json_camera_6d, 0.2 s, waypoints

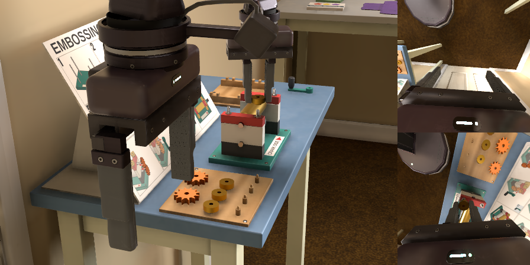R 107 -67 1047, 2 92 39, -100 4 -2, 24. L -37 55 494, 3 92 39, -35 37 -86, 110. Base. Camera 484, -2 -92 -39
{"right": {"position": [0.107, -0.067, 1.047], "rotation": [0.036, 0.388, -0.921, -0.999, 0.036, -0.023], "gripper": 0.024}, "left": {"position": [-0.037, 0.055, 0.494], "rotation": [0.935, 0.115, -0.337, -0.355, 0.374, -0.857], "gripper": 0.110}, "base": [0.000, 0.000, 0.000]}

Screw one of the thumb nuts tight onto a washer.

{"right": {"position": [0.107, -0.053, 1.053], "rotation": [0.042, 0.389, -0.920, -0.999, 0.037, -0.030], "gripper": 0.015}, "left": {"position": [-0.037, 0.055, 0.495], "rotation": [0.935, 0.116, -0.336, -0.355, 0.373, -0.857], "gripper": 0.110}, "base": [0.000, 0.000, 0.000]}
